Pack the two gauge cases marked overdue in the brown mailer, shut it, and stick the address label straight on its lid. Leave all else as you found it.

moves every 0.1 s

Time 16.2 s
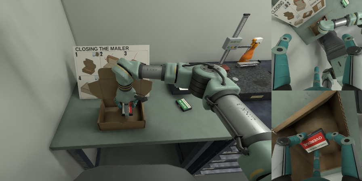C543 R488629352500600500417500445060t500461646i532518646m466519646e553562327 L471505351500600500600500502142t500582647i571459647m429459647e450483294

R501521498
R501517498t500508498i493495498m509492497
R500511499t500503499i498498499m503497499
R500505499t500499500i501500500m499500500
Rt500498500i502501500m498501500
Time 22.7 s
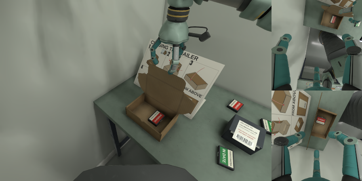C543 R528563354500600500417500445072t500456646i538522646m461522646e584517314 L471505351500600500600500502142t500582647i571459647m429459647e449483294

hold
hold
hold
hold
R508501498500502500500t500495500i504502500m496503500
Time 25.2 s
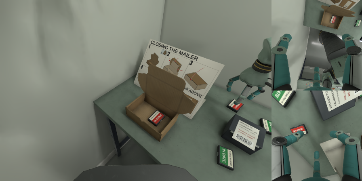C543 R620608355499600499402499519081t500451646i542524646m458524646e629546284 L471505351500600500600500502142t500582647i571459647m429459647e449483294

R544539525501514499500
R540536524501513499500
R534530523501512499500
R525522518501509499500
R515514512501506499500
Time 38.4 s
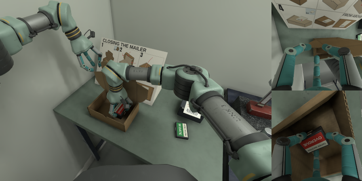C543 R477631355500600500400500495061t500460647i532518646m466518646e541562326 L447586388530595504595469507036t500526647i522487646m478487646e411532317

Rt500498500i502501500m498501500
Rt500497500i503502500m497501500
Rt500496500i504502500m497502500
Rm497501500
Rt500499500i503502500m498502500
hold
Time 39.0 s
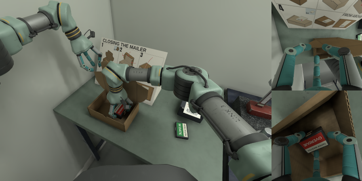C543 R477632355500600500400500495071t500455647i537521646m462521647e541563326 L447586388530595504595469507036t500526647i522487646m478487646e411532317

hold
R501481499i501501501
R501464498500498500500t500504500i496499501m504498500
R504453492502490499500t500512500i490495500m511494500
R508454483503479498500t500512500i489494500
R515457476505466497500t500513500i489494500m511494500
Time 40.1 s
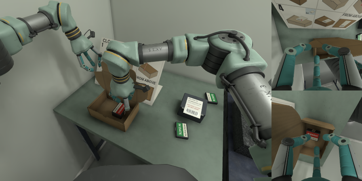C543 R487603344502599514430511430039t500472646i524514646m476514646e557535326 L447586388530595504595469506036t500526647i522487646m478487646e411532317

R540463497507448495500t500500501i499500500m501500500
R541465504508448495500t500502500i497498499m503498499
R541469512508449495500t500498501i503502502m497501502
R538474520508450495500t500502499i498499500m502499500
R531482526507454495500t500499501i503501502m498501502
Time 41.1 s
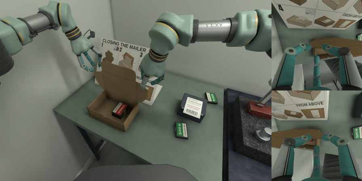C543 R510586356485595527549531418035t500474647i522513646m478513647e585524316 L447586388530595504595470507036t500526647i522487646m478487646e410533317

hold
R500499498
hold
R500501499 L501501498
R497510500 L504511497
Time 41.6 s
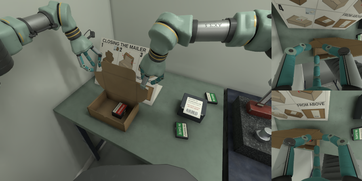C543 R510586357485595527550531419035t500474647i522513646m478513647e585524316 L447586388530595504595470507036t500526647i522487646m478487646e410533317

R494522501 L506522496
R491530503 L508530495
R491531503500501501500t500504500i497498500m504498500 L507531495500498499500t500496500i497502500m503502500
R493523502499510503500t500505500i496498500m505497500 L506524495497489499500t500495500
R496514500498521506500t500505500i496498500 L503515496494479498500t500495500i496502500m504502500
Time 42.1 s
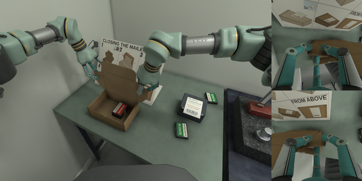C543 R507597358485595527547530417030t500477647i521512646m480511647e582531319 L450597387531595504595469510031t500523647i521488646m479488646e408539317

R499505498497530508500t500502499i498499499m503498499 L502505496491469498500t500499500i499500500m501500500
R500502496496536510500t500505498i494496498m507496497 L500501496490464497500t500493497i491505496m509505496
R500500495497538511500t500501500i499499500m500500499 L499500495490462496500t500499500i498501500m502501500
R499500494498539511500m499501501 L498500494490461495500t500494498i493504497m506504497
R497500492500540510500 L496500491491460494500t500490496i487507494m512507494
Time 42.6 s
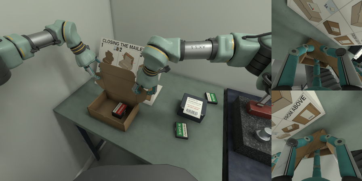C543 R506599357487594531489529405023t500481646i518508646m483511646e582536321 L450599386533594507571470564018t500517645i516493645m485491645e404540316

R495501490501540510500i500502501m498500501 L496500489492460493500t500502501i501498502m498499502
R493501490502540510500 L497500488493460492500i504495503m496499503
R492501490503540511500i499503501 L498500487493460491500i506492504m495498503
R491501492504540512500i498504501 L500502487492460490500i504492503m496500502
R490502494505539513500i497504500m499496499 L502502487492461489500i502492502m498501500
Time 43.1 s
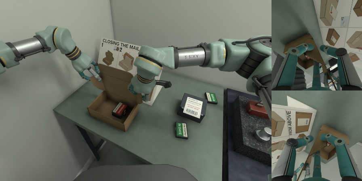C543 R504600354493591540434526430026t500480646i520508647m482513647e578539323 L449600382537591518518474595026t500519646i519492647m481488648e393543310

R489502496505539514500i496504500 L504503488491461488500m499502500
R489502497506538514500i496504499m500495499 L505502488491461487500i500494501
R489502498506537515500i496504499 L506502489492463486500i499495500m501501499
R489502499507536515500i496504499 L507502489492464486500i498496500
R490502500507534515500 L509502490493467486500m502500499
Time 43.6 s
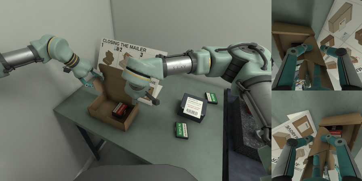C543 R499601353499586550403512479024t500480646i518510646m482509646e570544325 L451601378541586529460488591026t500520647i519489647m482490647e385547304

R492500501507530513500t500498500i498504500m499499500 L510499492493470487500t500502500i500495500m499499500
R495489501505520509500i499504500m499501500 L507489495495480490500
R498477501i500505500 L505477497t500502500
R499468500m500502500 L502468498
R504465498500500501500t500496500i503506500m497503500 L503463497499499501500t500496500i495501500m504502500
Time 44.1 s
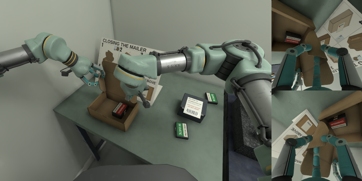C543 R497594354503584555400502501028t500478647i519512646m481510647e566543326 L453594376543583534440498580030t500522647i521487647m481489647e382546301

R523469493494499503500t500491500i509509500m492506500 L507454493494501509500t500495500i495504500m505503500
R544476490488497507500i510508500e556498487 L514445489487502517500t500495500i495504499
R554492501485496508500t500494500i509507500 L524440488483503523500t500495500i494504499m505503500
R551506514485496508500i503499500 L532441491481503525500t500495500i494504499m505503500
R534514520489497506500i500496500 L538453498482503524500t500495500m505503500
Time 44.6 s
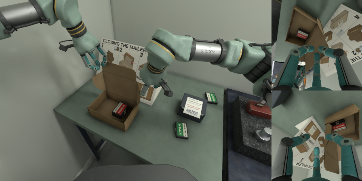C543 R514590355493592539400493498048t500469647i529519647m473515647e585543321 L459572373519597515444499583012t500514647i513492647m488493647e399525309

R517513518493498504500 L538466506484502521500t500495500i496503500m505503500
R504507510496499502500i498497500 L531482508488502516500t500495500i496503500m505503500
L522491507492501511500t500495500i496502500m505503499
R498499499 L511497503t500495500i495503500m505503499
Lt500495500i495502500
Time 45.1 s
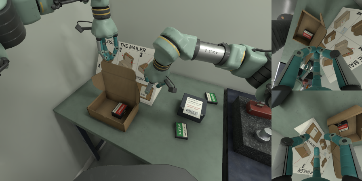C543 R516593358489593534401490497046t500469647i527516647m473516647e589547319 L470566375501600500445500584001t500508647i508495647m493496647e430514316

Lt500498499i497502499m502501499
L499499498t500494497i494503496m507504496
Li494504496
hold
hold
R499499499 L499499499
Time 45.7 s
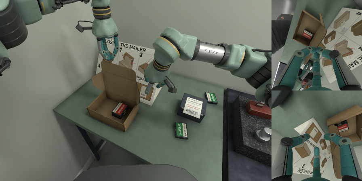C543 R516593358490593534401490497046t500469647i527515647m473516647e589547319 L470566375500600500445500584000t500507647i507496647m494496647e431514316

R498499499
hold
L499500498
hold
Lt500495498
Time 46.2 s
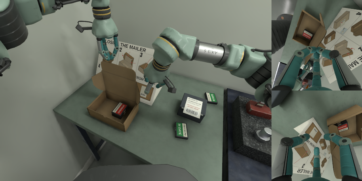C543 R516593358490593534401490497046t500469647i527515647m473516647e589547319 L470566376500600500445500584000t500507647i507496647m494496647e431514316

hold
L499502498
L500507499i495503497
L500513500t500496497
L500516501
L498514497502501499500m506503497
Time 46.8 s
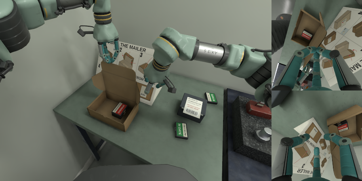C543 R516593358490593534401490497046t500469647i527515647m473516647e589547319 L470571376500600500445500584000t500507647i507496647m494496647e430516317

L495508490506501498500
R499498498 L491505484509500496500t500491495i489506493m511507493
L489506481511500494500t500480488i476514482m524514481
L489509482512500493500t500471479i466520468m534520467
L490512484513500493500t500470478i465520466m535521465
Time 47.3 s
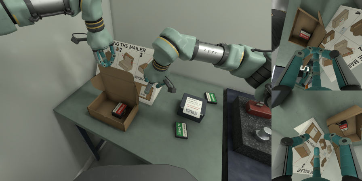C543 R515593358490593534401490497046t500469647i527515647m473516647e588547320 L467572372507599513446493584000t500505646i506497646m496496646e414517314

L491516485513500493500t500471479i466520467
L492519485512500494500m534521466
L493523486510500494500e467518489
L493527487509500495500
L494530489507500496500
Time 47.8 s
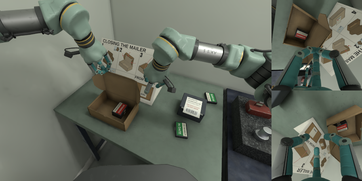C543 R516593359490593534401490497046t500469647i527515647m473516647e589548321 L464578366517593533444481581000t500504645i506496646m496496646e397522308

L495528490506500497500
L497525492504500497500m534522466
L498525494
L500524498501500499500
L502523502
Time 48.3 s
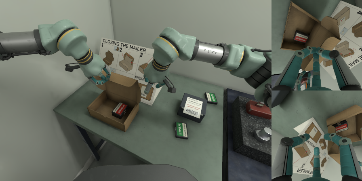C543 R516593358490593534401490497046t500469647i527515647m473516647e589547320 L463588364520591538444479580000t500504645i506496646m496496646e391530306

L504522506
L506520509
L503512504
L497497491t500474481i468518470m532520469
L490481481t500478484i472516475m529518474
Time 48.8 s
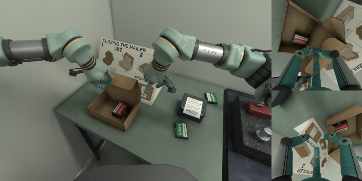C543 R515593358490593534401490497046t500469647i527515647m473516647e588547319 L464593364520591537444479580000t500504646i506496646m496496646e392534307

L486468478t500492493i486508488m514509488
L482462486t500507499i502499498m497499498
L479462500497500499500t500521501i517490501m482490501
L474469517494500497500t500526501i523486502m476486502
L471480532492500495500i520488502m480488502
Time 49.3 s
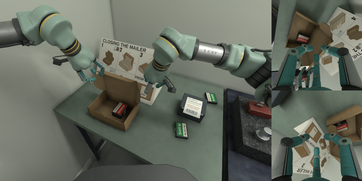C543 R516593358490593534401490497046t500469647i527515647m473516647e589547320 L456580362521591535443482580026t500522646i518490646m483489646e386527301

L470493543491501495500
L472505549491501495500t500503500i503498500m496498500
L476514551491501495500m499500500
L482521550491501494500t500499500
L489525545491501495500
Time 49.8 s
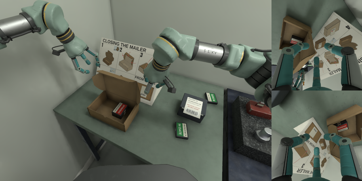C543 R516593358490593534401490497046t500469647i527515647m473516647e589547319 L444583385530593519444501583049t500532646i528484647m472483647e394532308

L495527538492501495500
L500524529494500497500i499501500m501501500
L504519518497500498500t500499501
L505511509499500499500
L503505502t500499500
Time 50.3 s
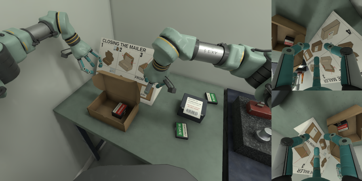C543 R516593358490593534401490497046t500469647i527515647m473516647e589547319 L444592395534593512445510583047t500531647i527484647m473484647e409539318

hold
hold
hold
hold
R489502499 L507502488
R477505499 L514504478
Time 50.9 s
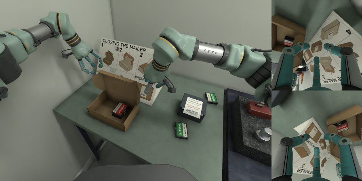C543 R515593358490593534401490497046t500469647i527515647m473516647e588547320 L445593395534593512445510583046t500531646i527484647m473484647e409540318

R469506499 L518505471500500500500
R468505498 L516504470
R471504495501500500500 L513504471
R475505491i500501500 L509505473500499499500
R481506485503500499500 L502506474501499499500
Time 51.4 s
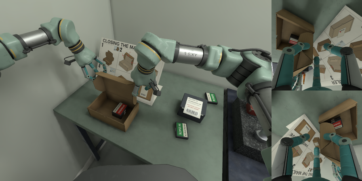C543 R502596357490593534401490497046t500469647i527514646m473516647e577549324 L451596383534593512444509583046t500531646i527485647m473484647e399540313

R486508480504501499500 L496509475503499498500i500499500
R489511477505501498500 L491511475504499498500
R489513476505502498500i500503501 L489513476505499497500i500497500e473511482
R490516478505502497500i500504501 L489515478505498497500e474510480
R491518479505502497500m501500500 L490518479506498497500e476513481
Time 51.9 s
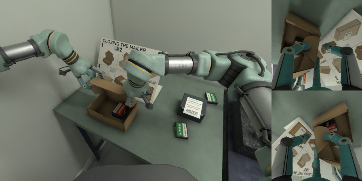C543 R497601349493591541400494498045t500469647i526514646m472516647e570550325 L448601374537591519443506582045t500531646i526486646m473484647e386543304

R492520481506502497500i501504501 L492520481505498497500i500496500
R493521483505501498500i501504501 L493521483505499497500m500500499
R495522486 L494521486502499499500i501497501
R496523487498500501500m502500500 L495522487499500501500i501497501m501500499
R496520489491498505500i501504500 L497520488491503505500
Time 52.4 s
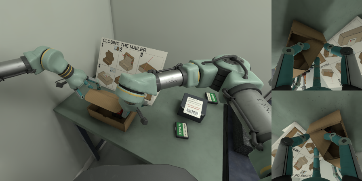C543 R494610342496589546400496499047t500469647i527515647m472515647e565554327 L444610367539589524442504581047t500531646i527484647m472485646e378549298

R496518489483495509500 L497518489483505509500m502500500
R496517491478493511500 L499516490478507511500
R496514493477493512500m503501500 L499513491477507512500
R500501495484495509500i498502500 L498500496484505508500m503499500
R506486497 L496485501i499499500
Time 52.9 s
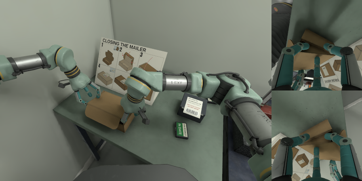C543 R491617338482596521402483495047t500469647i529517647m473515647e572568324 L442617363528596497447518583047t500531646i528483647m472486646e388547307

R509474497i498501499 L494474505i499500500m502498501
R513470496i499498499m502500499 L495468507500500501500t500505501i504499500m496497501
R523471492m499500500 L504462510501500504500t500513500i511495499m487493500
R532474487i500498500 L516455513502500508500t500521500i518491500m481490500
R531481478m498500500e526485493 L525449508502501510500t500523500i520489500m479489500
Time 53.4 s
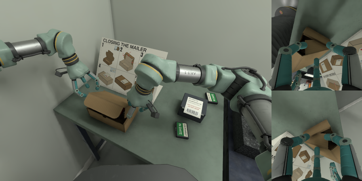C543 R499606336479596517402480494046t500469647i527516646m474516647e581561323 L443604367522597494447517583068t500542647i536479647m464479647e394538310

R523488470499500500500e519491494 L529448498503501511500
R512495471 L531454483503500511500t500508500
R505498477 L532463472503500511500
R501500487 L533481469503500510500
L533496473502500508500
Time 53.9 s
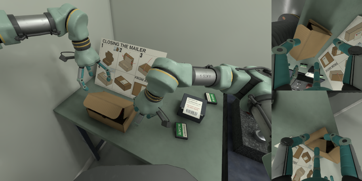C543 R504604326479596517402480494046t500469647i527516646m473516646e585560321 L455587361506600498446505584100t500558647i550471647m450471647e402523311

L528505482501500506500
L520508490501500504500
L511506495
hold
hold
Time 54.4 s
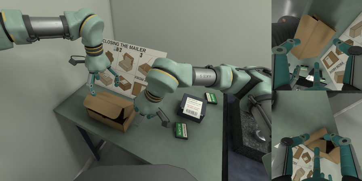C543 R504604326479596516402480494046t500469647i527516646m473516646e584560321 L463589356500600500445500584100t500558647i550471647m450471647e407522313

hold
hold
L497509493
L494520487
L492531484
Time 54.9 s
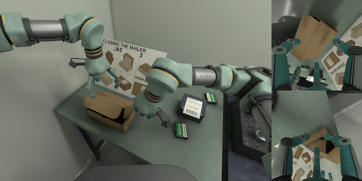C543 R504604326479596516402480494046t500469647i527516646m473516646e584560321 L462592355500600500446500584100t500558647i550471647m450471647e405524313

L492536485
L496535490
L499530496
L503525503
L505523507
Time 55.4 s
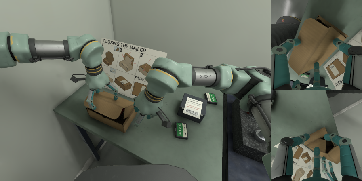C543 R504604326479596516402480494046t500469647i527516646m473516646e585560321 L460607352500600500446500584100t500558647i550471647m450471647e403533314

L507520511503500499500
L507517512506500497500t500494500i500501500m503502500
L505513510508500496500i500501500m504502500
L503511505508500496500i499500500
L501509501507500497500i499500501m504502500
